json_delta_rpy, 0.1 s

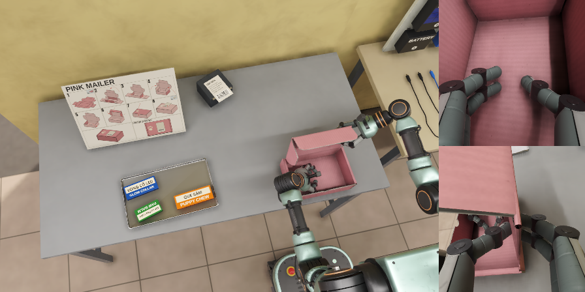R 561 -47 957, -7 82 -57, 99 -3 -17, 2, tips 0 -7 141, 12 12 144, -12 13 144. L 472 43 822, 18 -67 -72, -98 -4 -20, 25, tips 0 20 145, 12 -21 147, -12 -21 147. Base. Camera 145 512 2185, 37 -9 -93, -21 -98 1

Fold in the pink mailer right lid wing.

{"right": {"grip": 0.00, "thumb": {"thumb_x": 0.0, "thumb_y": 2.5, "thumb_z": -1.0}, "index": {"index_x": 0.0, "index_y": -1.1, "index_z": -0.4}, "middle": {"middle_x": 0.0, "middle_y": -1.6, "middle_z": -0.9}}, "left": {"grip": 0.26}}
